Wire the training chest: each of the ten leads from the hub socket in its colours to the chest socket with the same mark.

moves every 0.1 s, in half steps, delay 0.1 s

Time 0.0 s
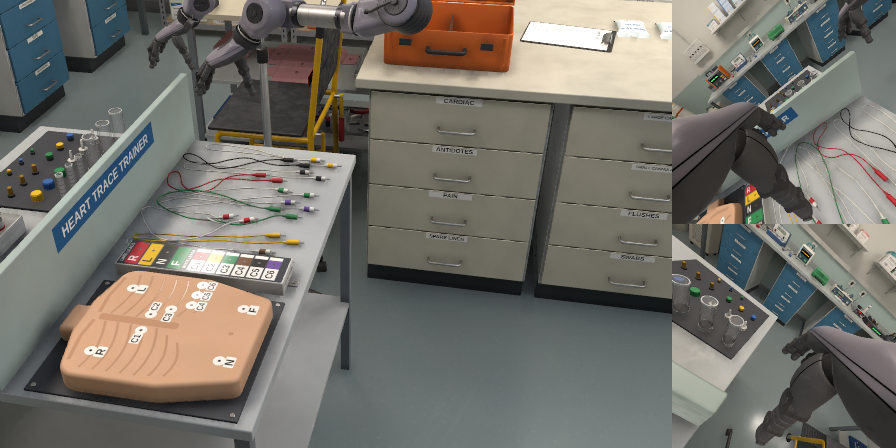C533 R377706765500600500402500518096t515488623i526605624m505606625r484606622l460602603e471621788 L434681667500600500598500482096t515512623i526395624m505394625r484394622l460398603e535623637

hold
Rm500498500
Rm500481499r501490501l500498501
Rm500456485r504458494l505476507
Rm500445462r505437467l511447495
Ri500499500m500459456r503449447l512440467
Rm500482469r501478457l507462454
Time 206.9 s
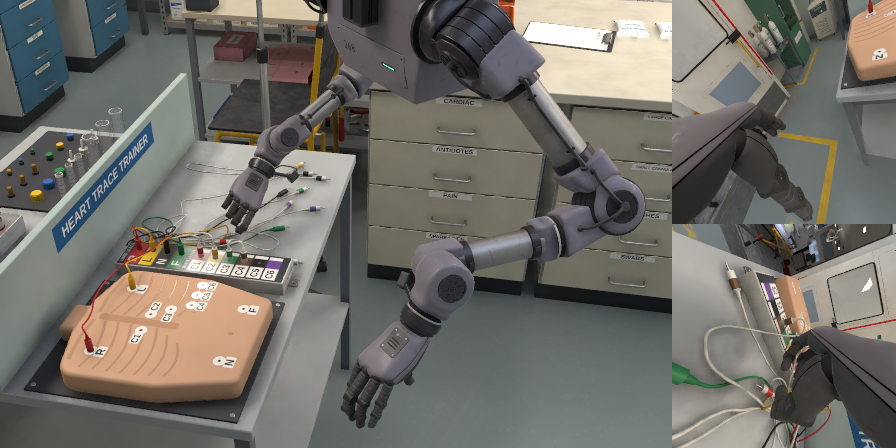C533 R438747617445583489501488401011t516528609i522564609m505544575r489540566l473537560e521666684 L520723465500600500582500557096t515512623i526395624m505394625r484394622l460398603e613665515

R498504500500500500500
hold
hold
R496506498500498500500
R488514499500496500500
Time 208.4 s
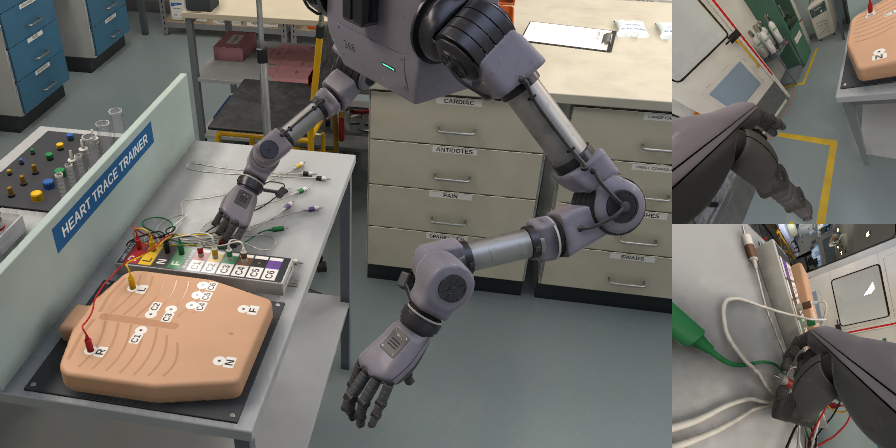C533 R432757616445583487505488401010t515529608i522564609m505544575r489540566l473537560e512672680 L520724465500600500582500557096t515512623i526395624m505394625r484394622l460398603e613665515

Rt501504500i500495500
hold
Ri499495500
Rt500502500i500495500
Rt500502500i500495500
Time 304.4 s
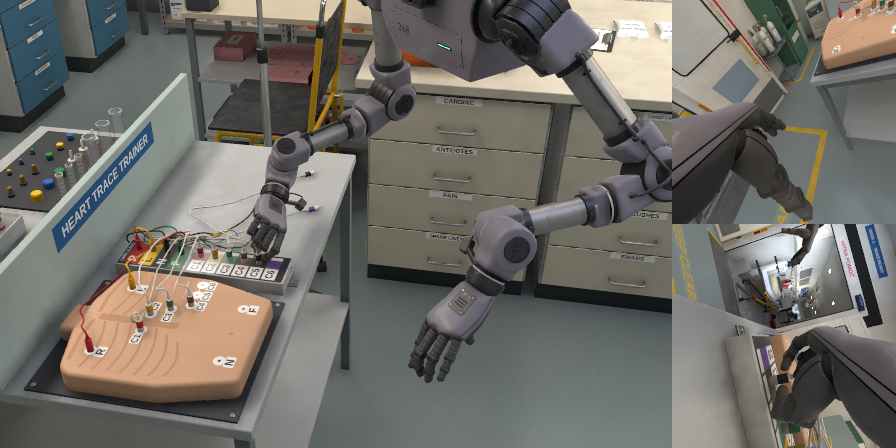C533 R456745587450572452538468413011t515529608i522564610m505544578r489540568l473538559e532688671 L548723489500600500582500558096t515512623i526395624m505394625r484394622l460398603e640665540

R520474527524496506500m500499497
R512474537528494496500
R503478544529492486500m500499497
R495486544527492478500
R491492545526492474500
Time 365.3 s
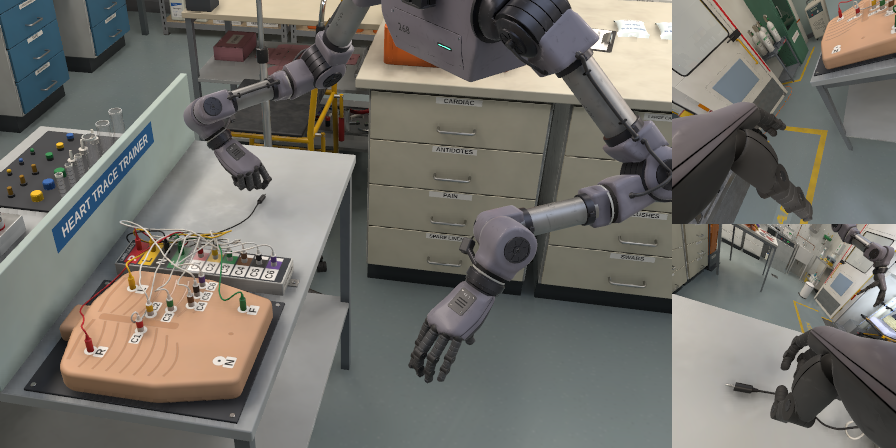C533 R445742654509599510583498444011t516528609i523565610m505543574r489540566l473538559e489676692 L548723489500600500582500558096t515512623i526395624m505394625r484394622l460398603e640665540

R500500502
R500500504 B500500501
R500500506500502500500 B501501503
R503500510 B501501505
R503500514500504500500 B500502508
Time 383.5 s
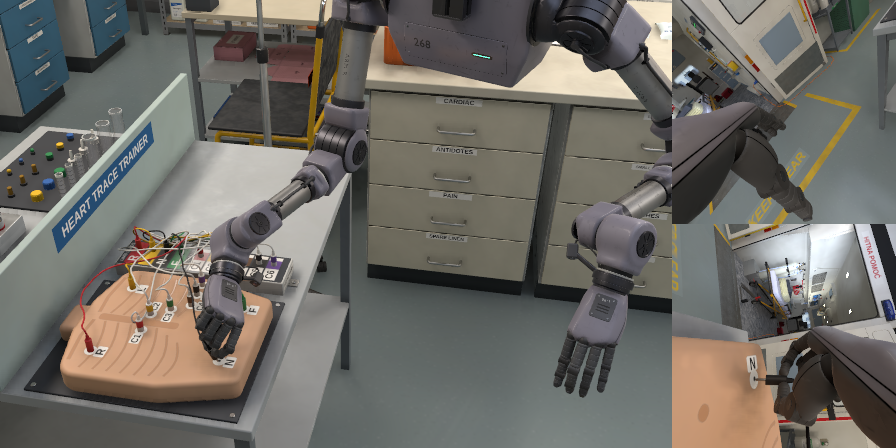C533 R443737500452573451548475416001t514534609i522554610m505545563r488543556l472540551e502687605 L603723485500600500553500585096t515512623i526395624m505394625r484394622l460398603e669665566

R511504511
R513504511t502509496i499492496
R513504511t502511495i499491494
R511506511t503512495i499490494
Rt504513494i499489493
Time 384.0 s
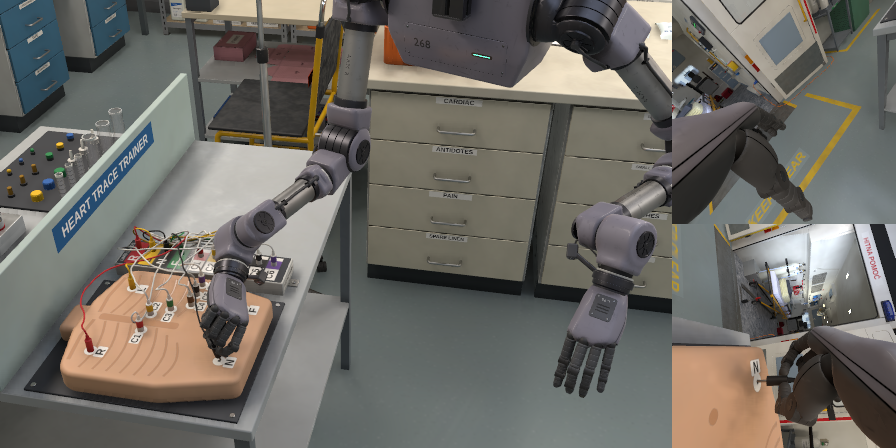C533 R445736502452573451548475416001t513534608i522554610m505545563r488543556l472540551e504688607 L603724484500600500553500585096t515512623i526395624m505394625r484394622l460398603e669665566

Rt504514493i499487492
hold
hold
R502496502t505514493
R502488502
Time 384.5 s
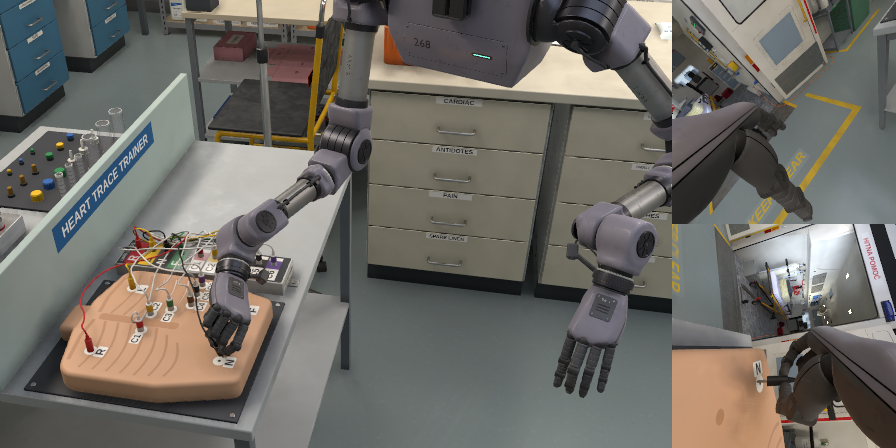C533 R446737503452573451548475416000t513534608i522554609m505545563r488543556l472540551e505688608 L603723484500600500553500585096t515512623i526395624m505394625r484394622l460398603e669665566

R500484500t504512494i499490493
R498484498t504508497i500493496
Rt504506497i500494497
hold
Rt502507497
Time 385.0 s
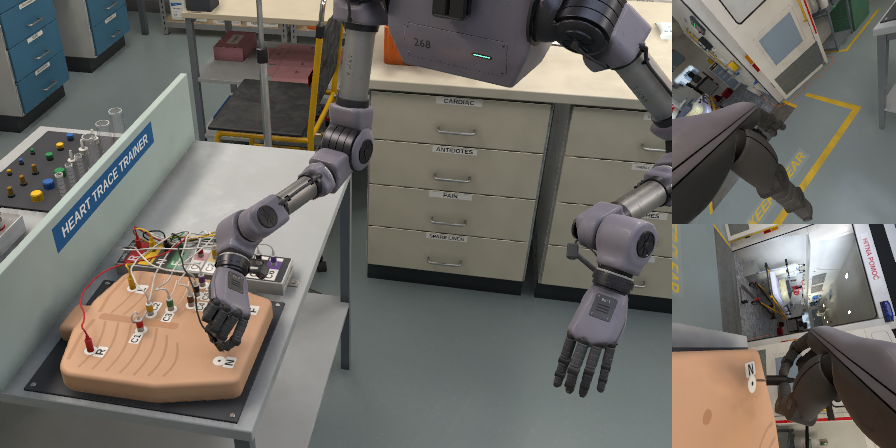C533 R446734503452573451548475416001t514534609i522554610m505545563r488543556l472540551e505688608 L603723485500600500553500585096t515512623i526395624m505394625r484394622l460398603e669665566

hold
hold
R494504494
R487508491502502502500
R487510489
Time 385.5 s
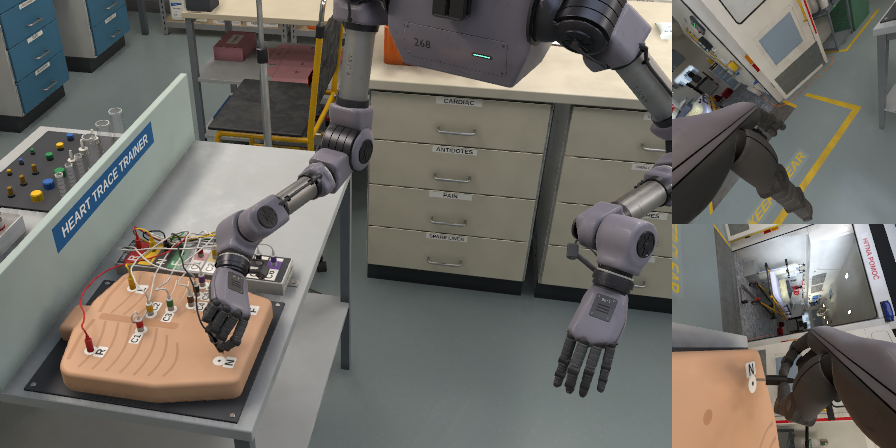C533 R446734503452573451548475416001t514533609i522554610m505545563r488543556l472540551e505688608 L603723485500600500553500585096t515512623i526395624m505394625r484394622l460398603e669665566

R495510490
R497510492
R498508494
R502504500
R506502506
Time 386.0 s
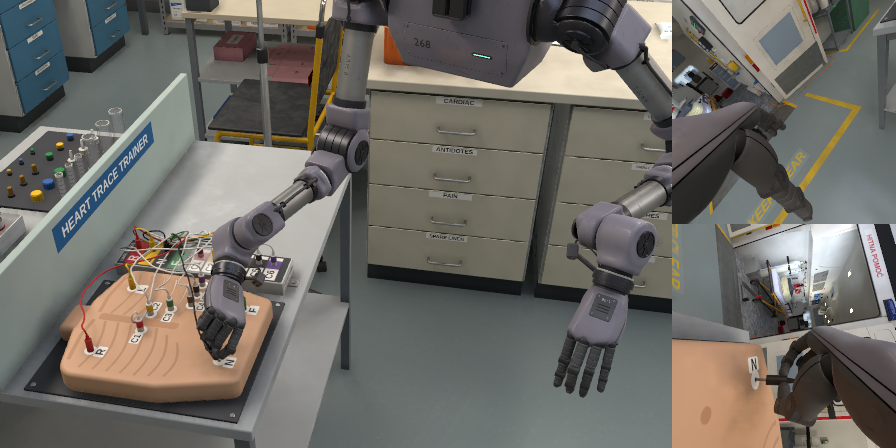C533 R444737501451573452547476415001t514533609i522554610m505545563r488543556l472540551e503687605 L603723485500600500553500585096t515512623i526395624m505394625r484394622l460398603e669665566

R511504509
R511502507
R511502509t502508497i499493496
R509502509t503507497i500494496
hold
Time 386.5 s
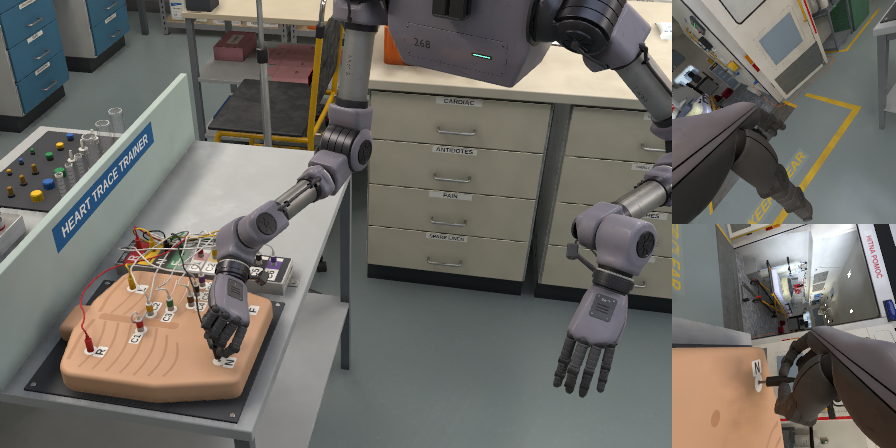C533 R446737502451573452547476415001t513533609i522554610m505545563r488543556l472540551e505688607 L603723484500600500553500585096t515512623i526395624m505394625r484394622l460398603e669665566

R502502502t503509496i499493495
Rt503510496i499491495
Rt503509496i500492495
Rt503512495i499490494
R502504502t505518491i499484489m500500501r500499501
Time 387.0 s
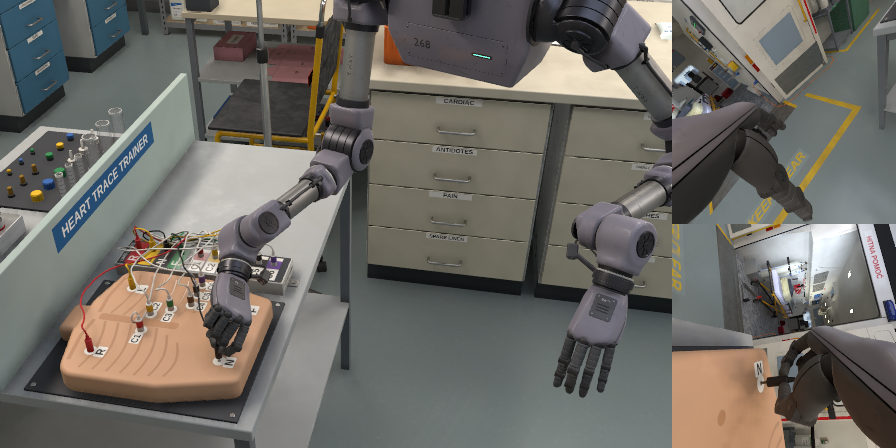C533 R446737503451573452547476415001t513533609i522555610m505545563r488543556l472540551e506688607 L603723484500600500553500585096t515512623i526395624m505394625r484394622l460398603e669665566

R504510506498500498500t506525485i498478483
R505518508496500496500t507528483i498476480
R503524508494500494500m500500499r500500499
R501526508491498493500t508527482i498475479r500501499
R501528512491498491500
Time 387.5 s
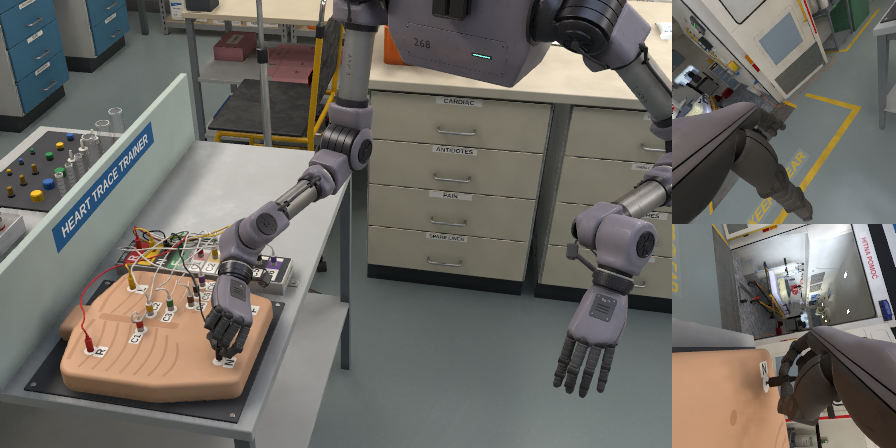C533 R446739504452572450547472416000t510536608i522555610m505545564r488542557l472540551e505688609 L603723484500600500553500585096t515512623i526395624m505394625r484394622l460398603e669665566

R501528512495500492500
R501524512
R505522514
R507520514502500500500
R507522516
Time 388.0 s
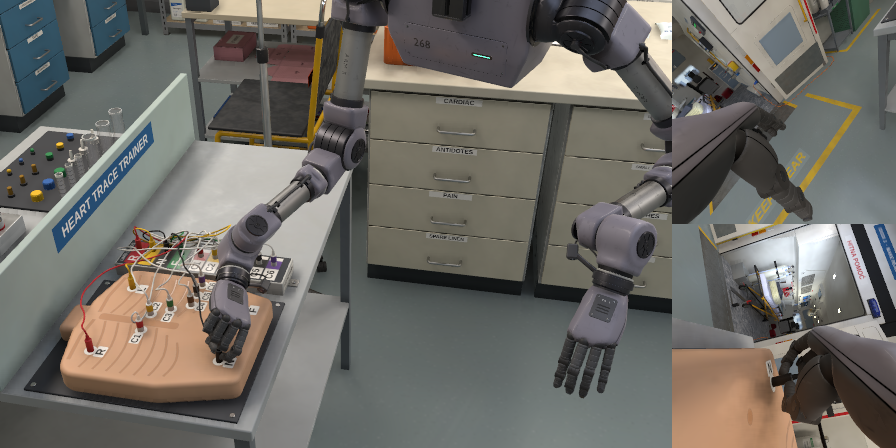C533 R446741503456571446545466418000t508539606i522556610m505545563r488543556l472540551e502688610 L603723484500600500553500585096t515512623i526395624m505394625r484394622l460398603e669665566

R507520518
Rt512524485i498473478
R505520518
hold
hold
R505510508t511522486i498473479
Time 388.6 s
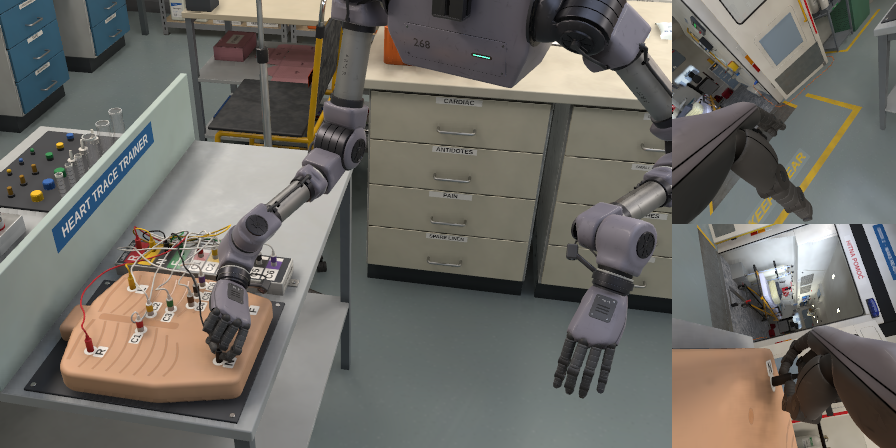C533 R446741504456571445545465418000t508540607i522556611m505545563r488543556l472540551e502688611 L602723484500600500553500585096t515512623i526395624m505394625r484394622l460398603e669665566

R502500502t510518489i498477483m500500499r500500499l500501499
R502496500t510514493i499481488
R500496502t509512494i499483489
Rt507507496i499489493m500499502r500499502l500499502
Rt505499499i500500496m500498507r500497506l500499504
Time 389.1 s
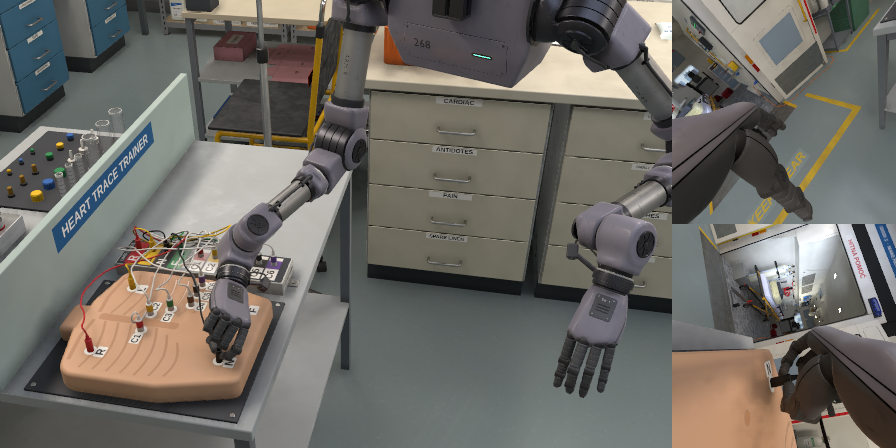C533 R446741504456572446545466418000t509538608i522555611m505545562r488543555l472541550e502688610 L603723484500600500553500585096t515512623i526395624m505394625r484394622l460398603e669665566

Rt504492501i501508498m500499507r500498506l501498506
Rt505492501i501509499m500498508r500497507
Rt505492501i501509500m500500507r500499507l500499504
Rt502497500i500503501r500500507l500499504
Rr500501505
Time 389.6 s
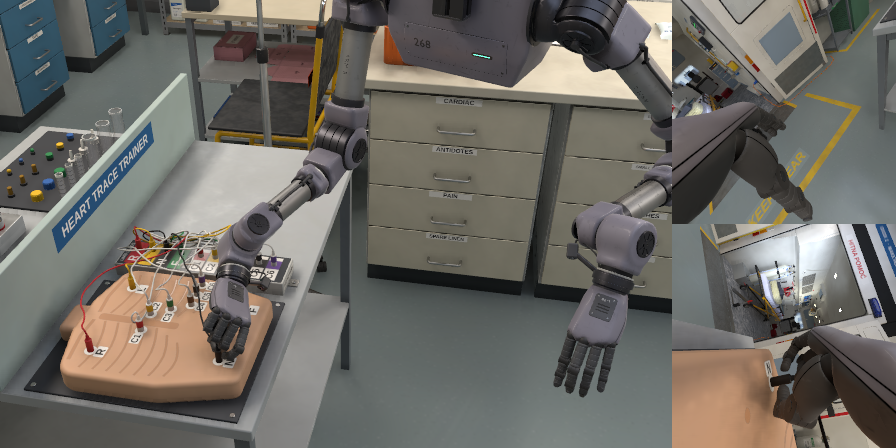C533 R446741504456572446545466417009t515529609i522564609m505542572r489539564l473538557e502688610 L603723485500600500553500585096t515512623i526395624m505394625r484394622l460398603e669665566

R502498498i500499500m500501501r500501503
R504494502502500502500m500501501
R508490505506498506500
R517482513511498509500r500500499
R525472520515500513500t500498499i500502500m500500499r500500498
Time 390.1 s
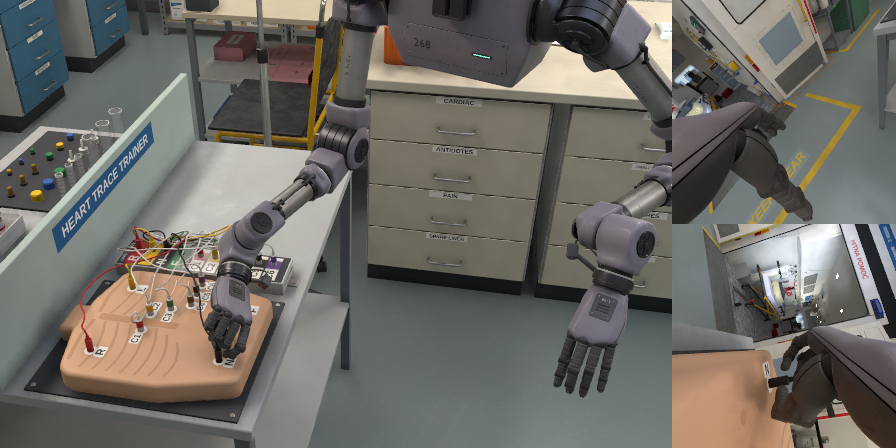C533 R447739504455572448546469417011t515528609i522564609m505544575r489540569l473538560e504688610 L603723485500600500553500585096t515512623i526395624m505394625r484394622l460398603e669665566

R532458536515502513500t500497499i500503500r500500497
R535450550511500509500t500498500i500502500
R538440564t500496500i500504500
R539438570502500502500t500498500i500502500
R541434573t500495500i500505500
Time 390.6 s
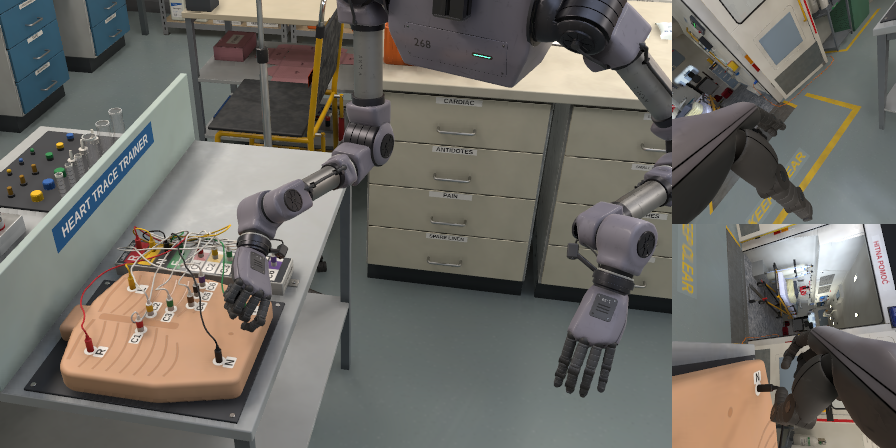C533 R455728515449573455549481415015t515526608i523567609m505544574r489540566l473538560e518690618 L603723485500600500553500585096t515512623i526395624m505394625r484394622l460398603e669665566

R539438572t500498500i500501500
R534444564t500495500i500504500
R530450554t500498500i500502500
R520466535t500495500i500505500
R513480521t500494502i500506502
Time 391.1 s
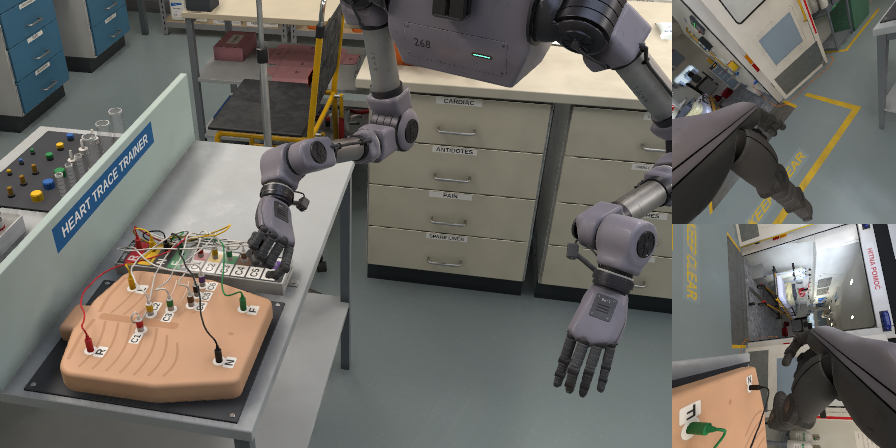C533 R465712533448573455549482414023t515520608i523573610m505544574r489540566l473538560e532688631 L603723485500600500553500585096t515512623i526395624m505394625r484394622l460398603e669665566

R505492510
Ri500503501
hold
hold
hold
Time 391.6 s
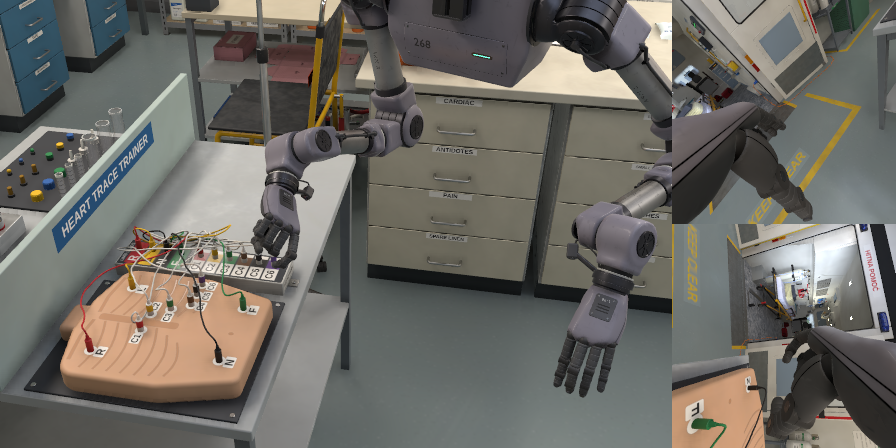C533 R466710536449573455549482415032t515514610i524579611m505544574r489540566l473538560e534687633 L603723485500600500553500585096t515512623i526395624m505394625r484394622l460398603e669665566

hold
hold
hold
hold
hold
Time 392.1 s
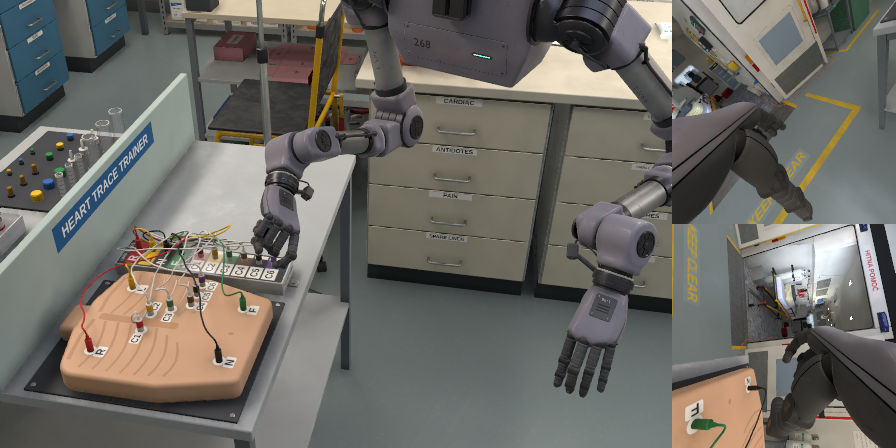C533 R466710536449573455549482415032t515514610i524579611m505544574r489540566l473538560e534688633 L603723485500600500553500585096t515512623i526395624m505394625r484394622l460398603e669665566

hold
hold
hold
hold
hold
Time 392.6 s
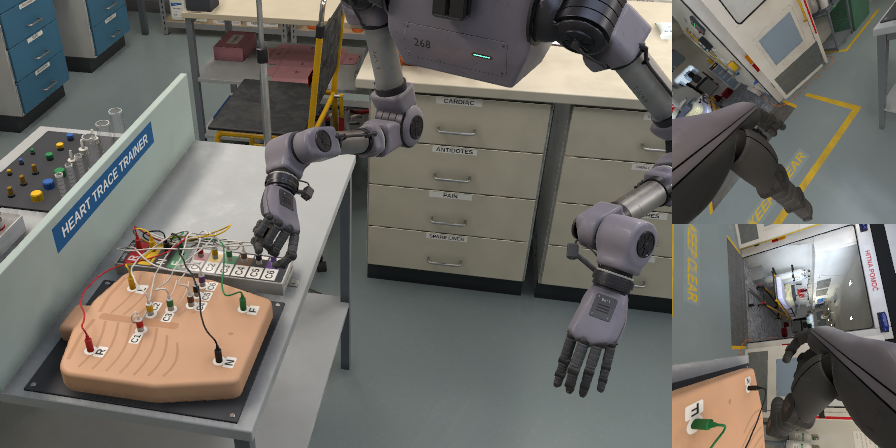C533 R466710536449573455549482415032t515514610i524579611m505544574r489540566l473538560e534688633 L603723485500600500553500585096t515512623i526395624m505394625r484394622l460398603e669665566

done
